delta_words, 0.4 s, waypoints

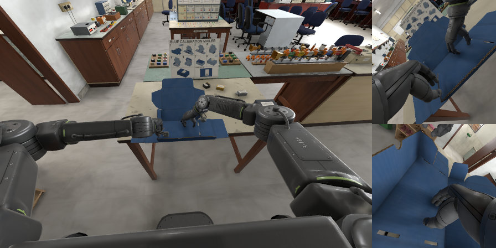R 20 575 471, 9 100 -1, -98 9 19, 39, tips 13 13 105, 17 64 106, 3 66 106, -10 66 102, -23 67 92. L -129 496 363, 0 100 5, -8 5 -100, 15, tips 12 -25 104, 17 -52 105, 3 -53 105, -11 -48 102, -23 -49 92. Base. Head -4 50. Camera 593, 0 77 64, 100 0 0

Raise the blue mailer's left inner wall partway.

R right 1 down 9 near 1 tipright 1 open 4t500499500i500510500m500500501r500500500l500501500 L left 80 down 13 near 5 tipaway 19 ccw 4 tipright 1 open 31t501515500i500482500m500483500r500482500l499481500 B500500500
